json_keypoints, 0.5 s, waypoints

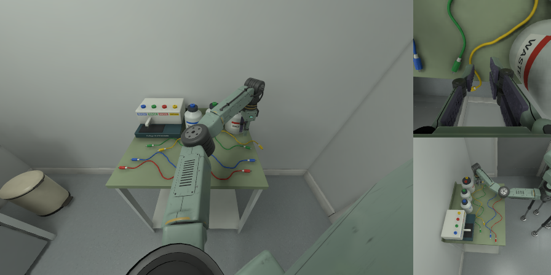R 644 -522 79, 0 0 -100, 90 -44 0, 26. Base. Head -30 41. Camera 229 -42 557, 65 -38 -66, -50 -87 0
{"arm": {"points": [644.9, -522.0, 198.8, 623.8, -512.2, 78.9, 664.8, -532.3, 78.7]}, "base": [0.0, 0.0, 0.000], "head": [-0.523, 0.720]}

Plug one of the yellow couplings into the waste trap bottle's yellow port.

{"arm": {"points": [629.3, -544.1, 183.2, 612.5, -529.4, 63.1, 647.4, -558.9, 63.3]}, "base": [0.1, 0.1, 0.000]}
